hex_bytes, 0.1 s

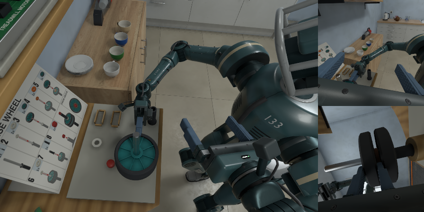R -30 646 338, -5 1 -100, 0 100 1, 28. L 135 359 222, -30 22 93, 94 24 25, 110. Base. Camera 1625, 6 80 59, 100 -7 0

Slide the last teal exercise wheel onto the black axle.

8008008008008008009CD800800800800800800000800800800
